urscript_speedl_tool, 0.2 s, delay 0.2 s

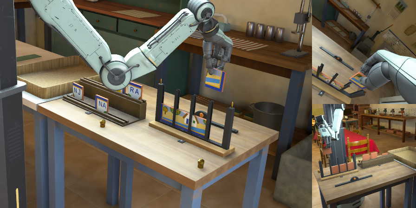R 238 415 1489, 5 100 0, 67 -4 74, 3, tips 20 43 148, 31 65 150, 8 66 150, -13 52 67. Base. Camera 718, 2 35 94, 100 -7 0

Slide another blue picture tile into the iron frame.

speedl(in_tool([-0.023, 0.000, 0.069, 0.00, 0.00, 0.00]), a=5)
rq_move(255)
set_thumb([0.000, 0.000, 0.000])
set_index([0.000, 0.000, 0.000])
set_middle([0.000, 0.000, 0.000])
set_ring([0.000, 0.000, 0.000])
set_base([0.000, 0.000, 0.00])
